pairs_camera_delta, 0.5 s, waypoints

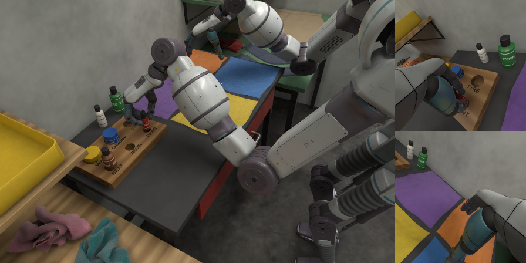R 31 -322 1201, 7 73 68, -95 -16 27, 119, tips 21 -14 152, 30 130 154, 6 130 155. L -184 -51 990, 7 73 68, 91 -32 26, 14, tips 22 -40 153, 30 -72 154, 5 -77 154. Base. Camera 1560, -7 -73 -68

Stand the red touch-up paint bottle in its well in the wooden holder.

L: position x=+1 y=+4 z=+2 rotation rx=+0.5 ry=+0.1 rz=-0.1 grip=-14 thumb thumb_x=+0 thumb_y=-9 thumb_z=-3 index index_x=+0 index_y=+3 index_z=-1 middle middle_x=+1 middle_y=+8 middle_z=-3
